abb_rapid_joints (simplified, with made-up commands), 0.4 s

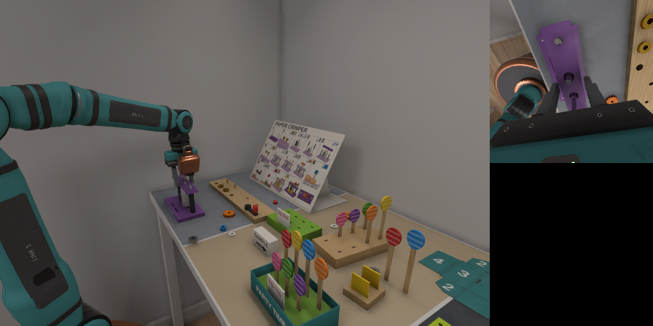R joints -11 -12 117 0 75 121, 516 91 906, -1 0 -100, 94 -34 -1, 47. Base. Camera -48 -721 1281, 71 63 -31, 66 -75 -4
MoveAbsJ [-11.2,-11.8,117.0,0.2,75.0,120.7], v10, fine, tool0;
g_MoveTo 47.1;
Set_base [0.0,0.0,0.0];

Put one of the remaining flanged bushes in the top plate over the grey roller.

MoveAbsJ [-11.2,-12.2,115.1,0.2,77.4,120.7], v30, fine, tool0;
g_MoveTo 46.5;
